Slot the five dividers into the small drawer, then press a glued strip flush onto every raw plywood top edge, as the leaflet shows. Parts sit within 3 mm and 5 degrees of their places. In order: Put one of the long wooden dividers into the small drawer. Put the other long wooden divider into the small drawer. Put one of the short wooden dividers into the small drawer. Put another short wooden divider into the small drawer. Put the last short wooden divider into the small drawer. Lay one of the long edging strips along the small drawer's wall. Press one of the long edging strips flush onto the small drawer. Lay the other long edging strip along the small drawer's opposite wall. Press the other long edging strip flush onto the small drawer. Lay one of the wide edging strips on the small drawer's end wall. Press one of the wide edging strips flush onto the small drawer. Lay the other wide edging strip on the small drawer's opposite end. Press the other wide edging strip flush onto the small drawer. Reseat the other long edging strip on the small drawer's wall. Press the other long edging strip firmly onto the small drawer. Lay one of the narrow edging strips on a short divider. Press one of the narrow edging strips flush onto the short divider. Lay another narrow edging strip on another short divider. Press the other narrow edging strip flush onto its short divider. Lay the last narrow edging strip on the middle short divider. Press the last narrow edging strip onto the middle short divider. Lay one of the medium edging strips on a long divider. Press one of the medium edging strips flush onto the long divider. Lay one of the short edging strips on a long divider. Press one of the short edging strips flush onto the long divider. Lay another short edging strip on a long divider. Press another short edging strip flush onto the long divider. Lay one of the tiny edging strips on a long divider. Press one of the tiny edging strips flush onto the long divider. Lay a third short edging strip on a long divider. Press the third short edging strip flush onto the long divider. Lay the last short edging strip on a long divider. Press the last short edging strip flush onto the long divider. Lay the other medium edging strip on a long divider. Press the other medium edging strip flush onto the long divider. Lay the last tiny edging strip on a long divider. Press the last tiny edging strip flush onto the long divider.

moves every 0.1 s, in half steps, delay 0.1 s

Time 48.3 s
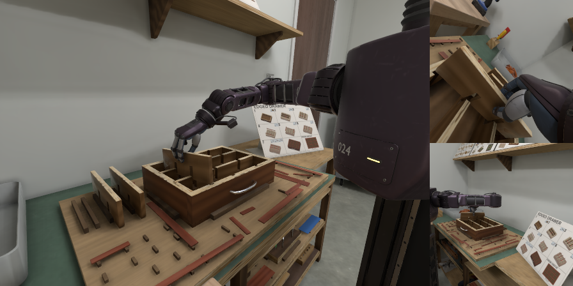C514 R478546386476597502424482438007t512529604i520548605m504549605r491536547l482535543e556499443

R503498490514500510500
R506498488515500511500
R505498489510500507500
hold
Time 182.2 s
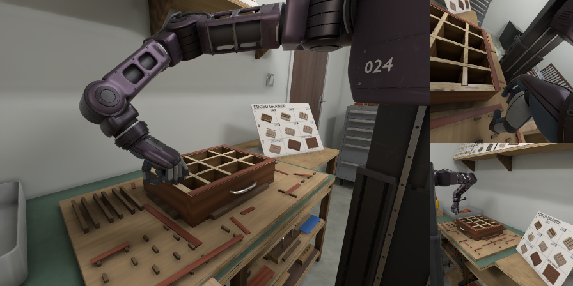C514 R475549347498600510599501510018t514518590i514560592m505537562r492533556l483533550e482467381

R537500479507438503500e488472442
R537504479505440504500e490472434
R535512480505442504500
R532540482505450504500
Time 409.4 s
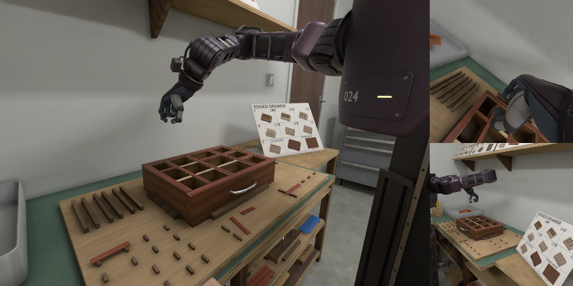C514 R470520384488598486426500567013t515522591i514558591m505536562r492534556l482533549e527460430

R500452497e501454502
R500454497e501454502
R500454497e501456502
R502454499e501456502
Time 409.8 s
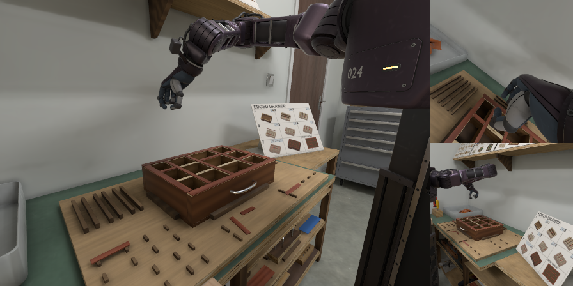C514 R470510384488598486426500567013t515522591i514558591m505536562r492534556l482533549e527449430

R502452499e501454502
R502450499e501452502
R500448497e501450502
R500450497e501450502
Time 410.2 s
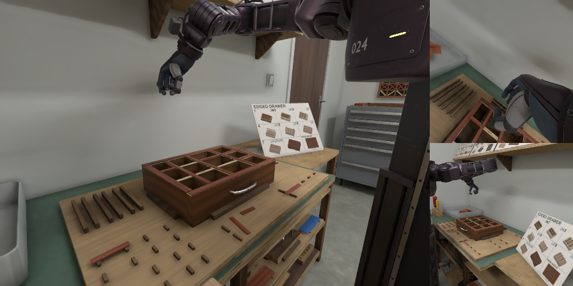C514 R470501384488598486426500567013t515522591i514558591m505536562r492534556l482533549e527442430

R500450497e501450502
R500450497e501452502
R502450499e501452502
R502452499e501452502
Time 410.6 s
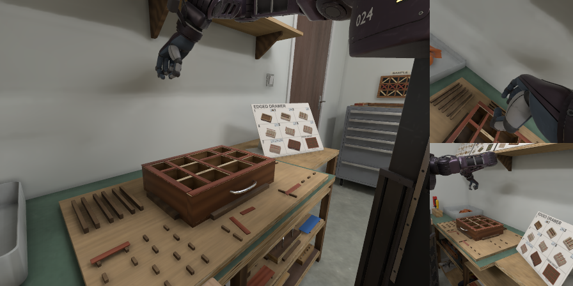C514 R470490384488598486426500567013t515522591i514558591m505536562r492534556l482533549e527429430

R500456497e500452500
R502464496e497458500
R502474496e500470500
R502482499e501482502
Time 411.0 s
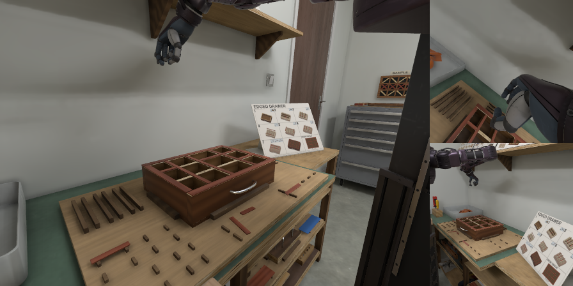C514 R470483384488598486426500567013t515522591i514558591m505536562r492534556l482533549e527422430

hold
hold
hold
hold
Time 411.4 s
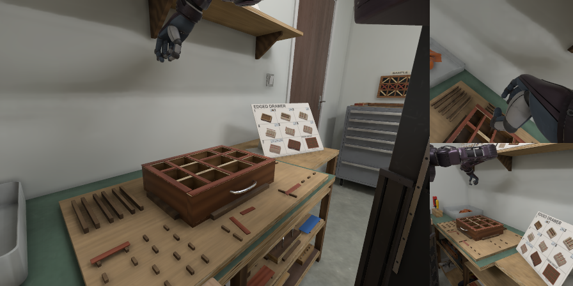C514 R470482384488598486426500567013t515522591i514558591m505536562r492534556l482533549e526420430

hold
R510510490500494500500t500502499i500499500l501499500
R522526482500486500500t500504498i501496499m500500498r500500498l501500499
R535548473500476500500t500501499i500499500m500501500r500500499l501500500
R546564465500466500500t500503499i500497499m500500499r500500499l500500499
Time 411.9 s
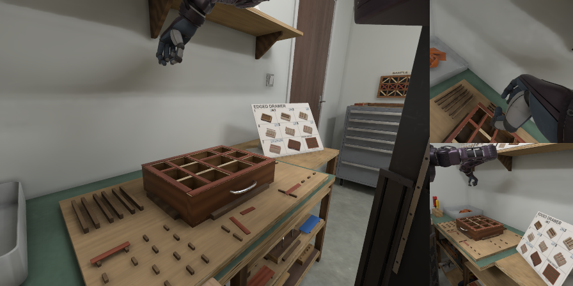C514 R472485382489598486422500563009t515524590i515556591m505536561r492534555l482533549e527421431

R556582455500456500500t500499501i500500501m500500502r500500501l500500501
R564594449500450500500e502562506
R569600446500448500500
R569600446500448500500
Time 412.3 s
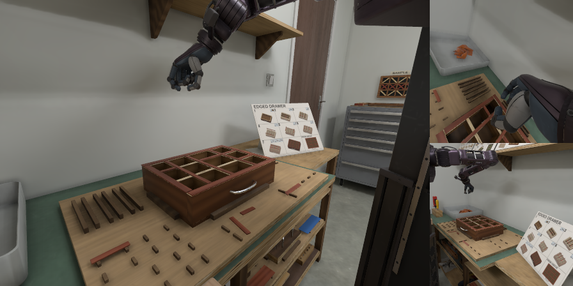C514 R485505372494598483405500532010t515524590i515556592m505536563r492534556l482533550e526434432

R569600446500448500500e516596506
R569602446500446500500e524604503
R570602450500448500500
R568604447498448501500e502574482
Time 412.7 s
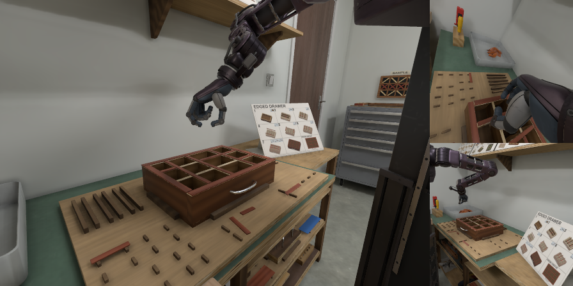C514 R499525362501598483400500496010t515523591i515556592m505536563r492534556l482533550e527451430

R563606448498450501500e501576474
R558608451500454500500e500576468
R553612457500458500500e494572460
R548614461500464500500e495572455
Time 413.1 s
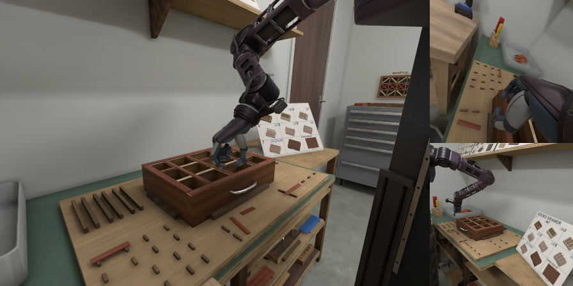C514 R511547352506598483407500464010t515523591i515556592m505536563r492534556l482533550e526467424

R538610471500472500500e499568454
R525598480500480500500e505560459
R513576491e508546470
R507552495e508530480
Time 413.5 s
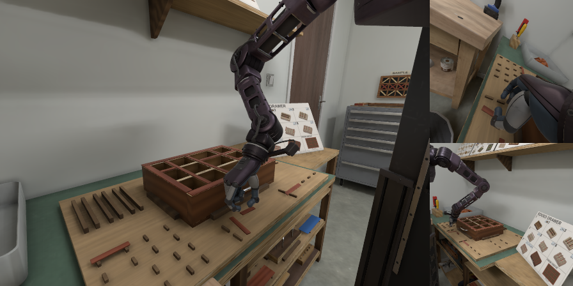C514 R517566348509598485413500450010t515523591i515556592m505536563r492534556l482533550e526477417

R500526497
hold
hold
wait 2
R498510501501500502500
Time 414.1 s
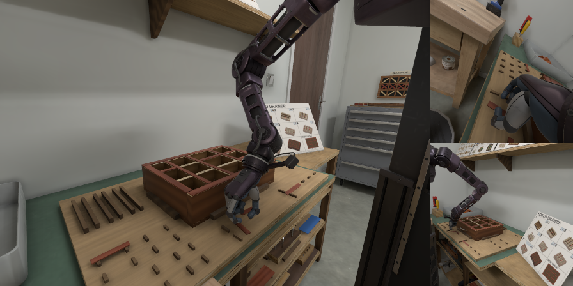C514 R517571347509598484413500450010t515523591i515556592m505536563r492534556l482533550e527481414

R497522502
R498528501503498500500
R499524498
R500516497
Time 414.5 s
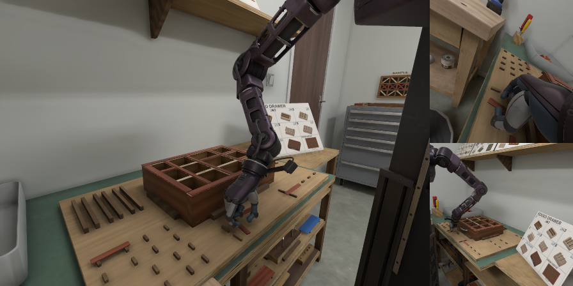C514 R517575348508599486414500450010t515523591i515556592m505536563r492534556l482533550e528483412

R500510497
hold
hold
Rt500505500i500495500
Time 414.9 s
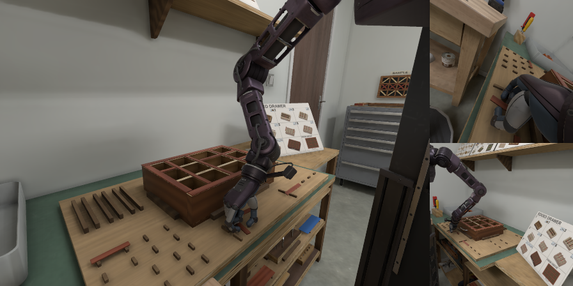C514 R517577348508599486414500450010t514523591i515555592m505536563r492534556l482533550e529484411

hold
R500500500i500495500
Ri501495500
Rt500501500i501495500
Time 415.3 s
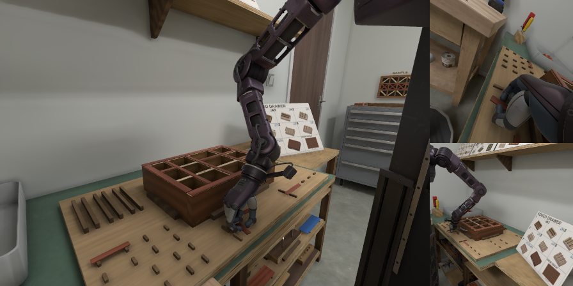C514 R517577348508599486414500450003t515528591i515551592m505536563r492534556l482533550e529484412

Rt500501500i501495500
Rt500499499i500498499m500500499
Rt500502498i500497497m500500498r500500498l500500499
R500498497m500500497l500500498
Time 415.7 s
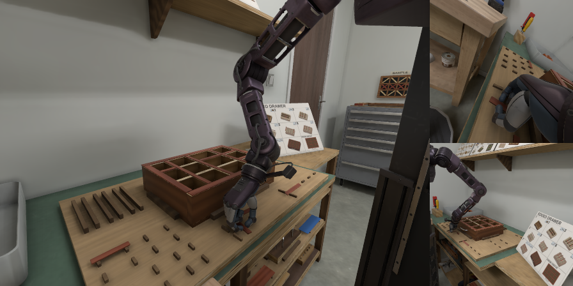C514 R517577348508599486414500450002t514527590i516548592m505536562r492534556l482533550e529484412

R500488497t501505498i501495498r500500497
R500474497t501506498m500500497l501500498
R500466500r500500498l501500498
R500466500t501505498m500500497r500500498e489478513
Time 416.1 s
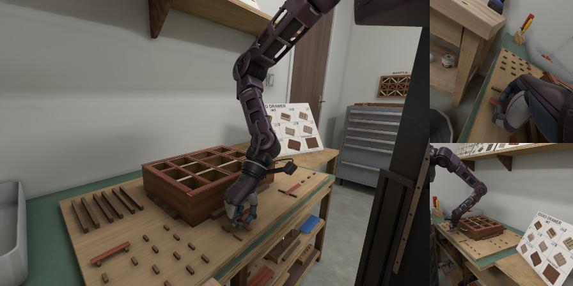C514 R517573348508599486414500450002t515527590i516547592m505536559r492534553l482533547e528483413

R500476497r500500498l500500498
R500490497m500500497r500500498
Rr500500498l500500498
hold
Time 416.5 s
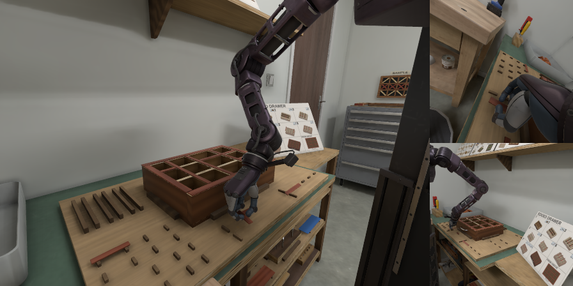C514 R517570348508599486414500450002t515527590i516547592m505536556r492533550l482533545e527480414

Rm500501499r500501499l500501499
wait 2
R499480498500502500500
R498456501500504500500r500501499
R491432509500512500500
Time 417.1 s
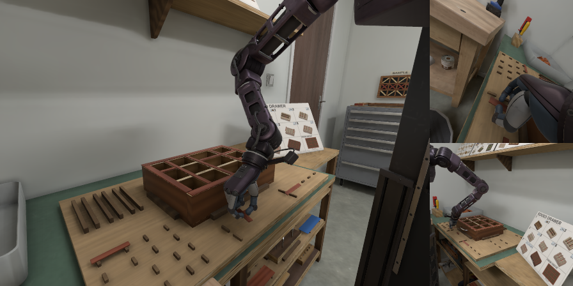C514 R517567348508599486413500450002t515527590i516547592m505537554r492534549l482534544e527479415

R484420519499524498500e503452539
R474428533497540500500e511458539
R468448545497550500500t501506497m500500499r499501499l500501499e520470535
R463470548497558500500e524486527
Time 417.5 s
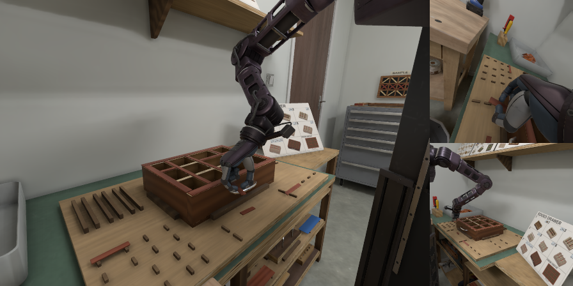C514 R513553353506598483405500469002t515527590i516547592m505537554r492535548l482534544e527471422

R462484549497560500500e522494517
R462496549496560501500m500501499e517500510
R462500549497558502500e512502506
R462500549498558501500e507504503
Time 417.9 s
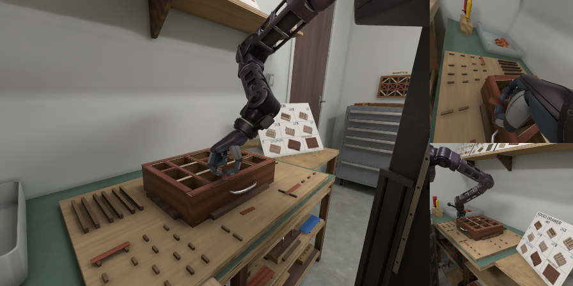C514 R504550365497598479401500514003t515527590i516548592m505538553r491536547l482535543e532469426

R462500549498560501500e504504499
R463502548498560501500e500506497
R465502547497558502500e499506496
R465506544497554502500
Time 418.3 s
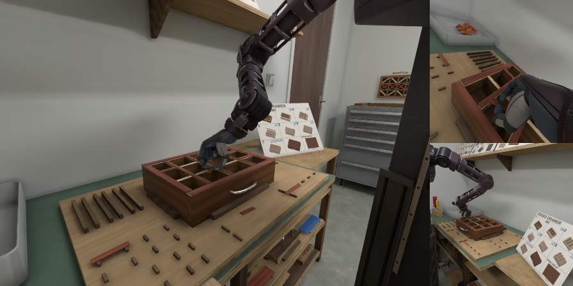C514 R497550374489597480413500549003t515527590i516548592m505538553r491536547l482535543e533470426

R467510540500550503500
R476516529501538502500
R486516518501524502500
R493512507
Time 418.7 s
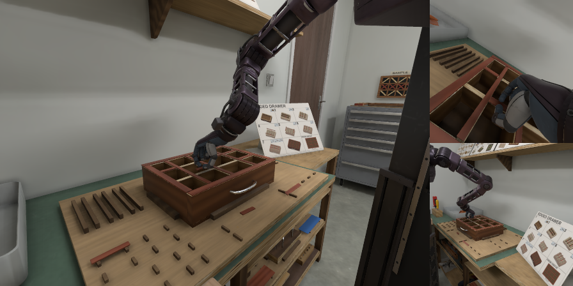C514 R491553382482597484433500574003t515527590i516548592m505538553r491536547l482535543e532473424

R498504501500504500500
hold
hold
hold
R502504499498498501500
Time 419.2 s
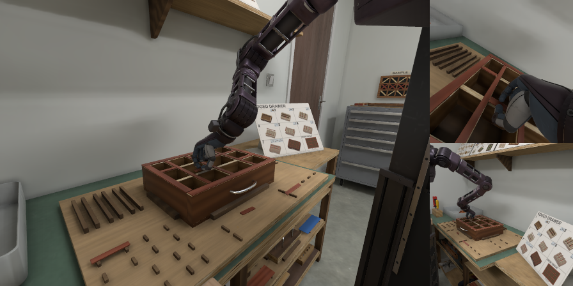C514 R491554382481597484434500575003t515527590i516548592m505538553r491536547l482535543e532473423

R503508500
R503510500498500501500
R502508499
R500506497
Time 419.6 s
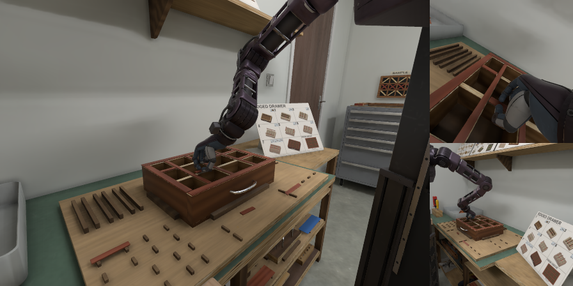C514 R491555383481597483434500575003t515527590i516548592m505538553r491536547l482535543e532474423

R500506497
R500506497
R499506498
Rt501505498
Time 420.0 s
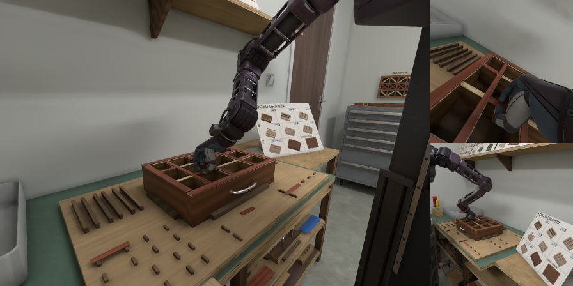C514 R491556382481597483434500575003t515527590i516547592m505538553r491536547l482535543e532474423

R500502497t500504499i500496498
R500500497t500501500i500499500
R502498499t500499500i500501500
R502496499t500497500i500503500
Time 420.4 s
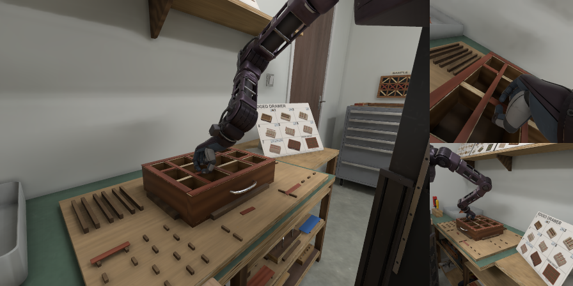C514 R491556382481597483434500575003t515527590i516548592m505538553r491536547l482535543e532474423

R502496499t500494500i500506500
R508490497i499509500m500499504r500500501l500499503
R518484494m500498506r500498505
R527486493502500499500m500498506l500499503e503494505
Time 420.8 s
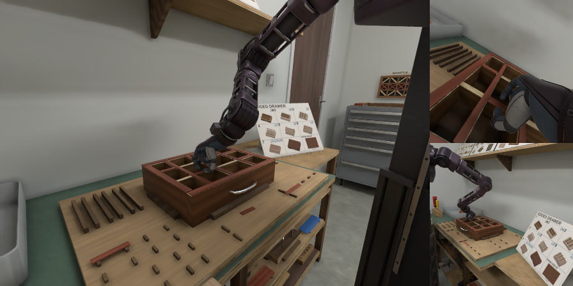C514 R492555382481597483434500575012t515522590i515555592m505537555r491536548l481535544e533474424

R530494494t499500500m500500505r500499502e502498503
R521504495m500500504r500500502l501498503
R509510496
R503514498
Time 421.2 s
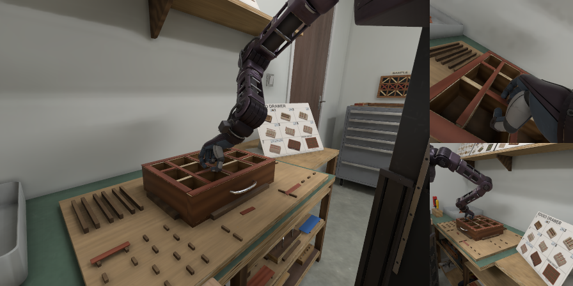C514 R496555381481597484434500575013t514521590i515557592m505536562r491534553l482533548e533474424

R502514499r500500502l500500501
R500512497
R500508497r500500502l500500501
hold
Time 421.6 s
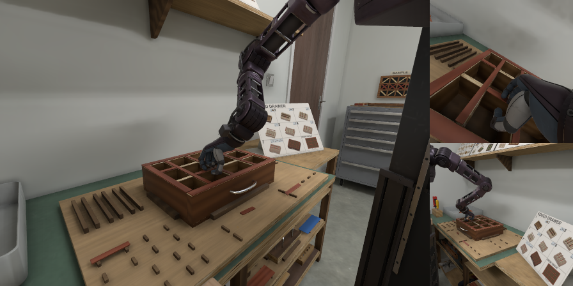C514 R496556382481597484434499575012t514521590i515557590m505536562r491534555l482532549e534475423

Ri499501502
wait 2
R500490497i498501503
R500476497
R499472498i499501502
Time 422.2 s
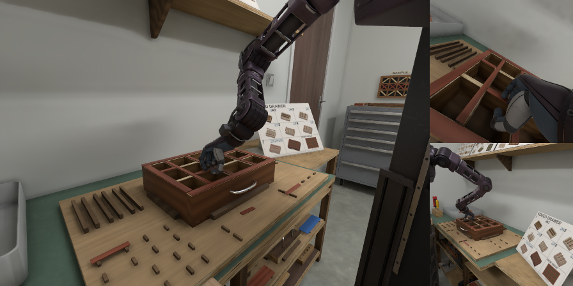C514 R496554381481597484434500575013t514521590i514558593m505536562r491534555l482532550e534474424

R500478497i500500499
R502486486497498500500e526512506
R501486487e570540509
R502486503502500499500i500499499e586544510
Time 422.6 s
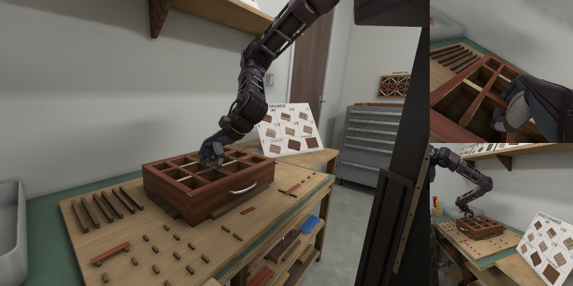C514 R496551380482597482433501574013t514521590i514558592m505536562r491534555l482532550e535474425

R502490513504502502500e555522508
Re518506502
hold
hold
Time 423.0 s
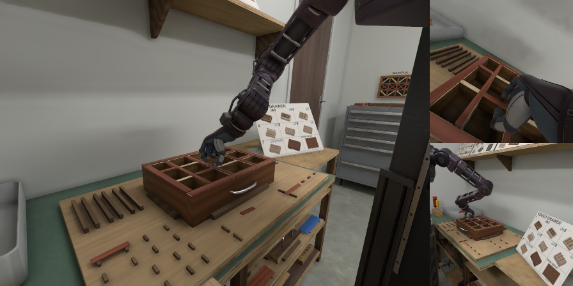C514 R497549381481597484434500575013t514521590i514557591m505536562r491534555l482532550e547479426

R499500498
hold
B500500504
B500500518
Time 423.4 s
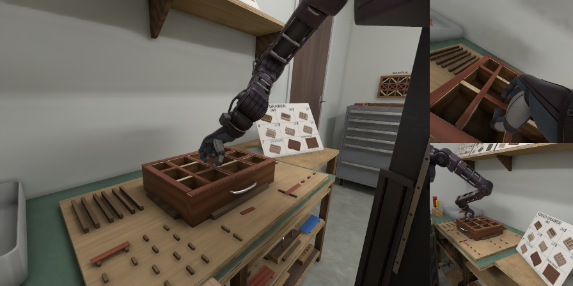C514 R496550381481597484434500575013t514521590i514557591m505536562r491534555l482532550e546479426

B500500536
B500500551
B500500554
B500500547
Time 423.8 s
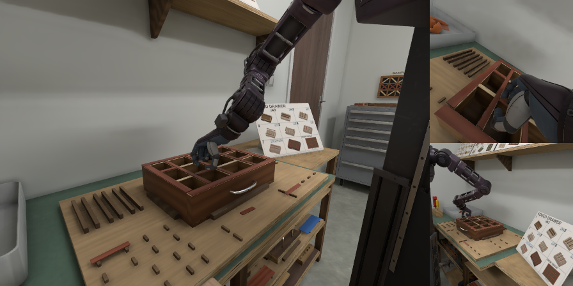C514 R491550371483597482426500567013t514521590i514557591m505536562r491534555l482532550e538479422

B500500530
hold
hold
hold
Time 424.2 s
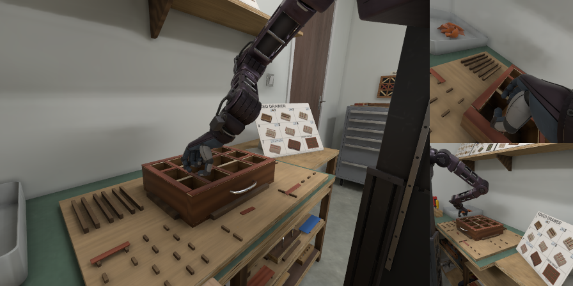C514 R488550364484597481421500562013t514521590i514557591m505536562r491534555l482532550e529480417

hold
hold
R489500481e539538489
R479500473500502500500e576572473
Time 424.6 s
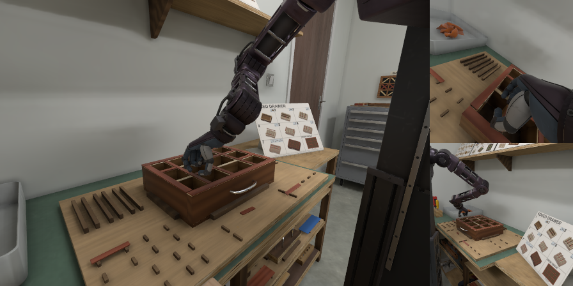C514 R488549364484597481421500562013t514521590i514557591m505536562r491534555l482532550e529479417

R476502473502504499500e592590454
R464502467503506500500e596604414
R450504454504508499500e582608373
R439508445505510497500e549590348
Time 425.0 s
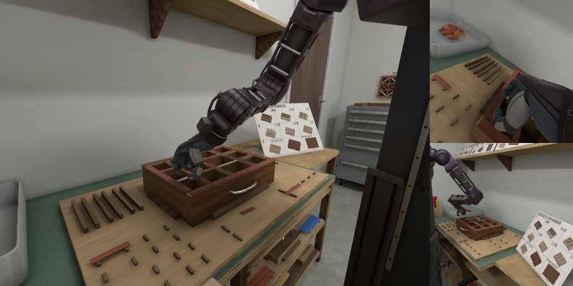C514 R481550358484597481423500564013t514521590i514557591m505536562r491534555l482532550e545496408

R421512426505512497500e498564335
R407518411505514497500e450534339
R402526403505514497500
R407538407503512498500
